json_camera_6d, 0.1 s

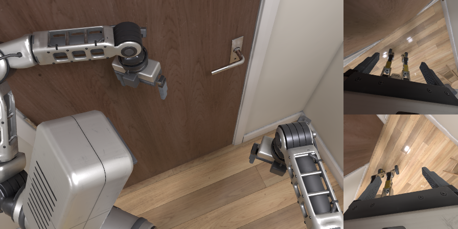R 270 137 879, 9 43 90, 91 32 -25, 110. L -77 -74 922, 9 43 90, 91 32 -25, 110. Camera 1988, -9 -43 -90
{"right": {"position": [0.270, 0.137, 0.879], "rotation": [0.395, -0.845, 0.362, 0.914, 0.322, -0.247], "gripper": 0.110}, "left": {"position": [-0.077, -0.074, 0.922], "rotation": [0.393, -0.845, 0.362, 0.915, 0.320, -0.246], "gripper": 0.110}}

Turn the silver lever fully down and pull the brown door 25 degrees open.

{"right": {"position": [0.270, 0.137, 0.879], "rotation": [0.395, -0.845, 0.362, 0.914, 0.322, -0.247], "gripper": 0.103}, "left": {"position": [-0.077, -0.074, 0.922], "rotation": [0.393, -0.845, 0.362, 0.915, 0.320, -0.246], "gripper": 0.110}}
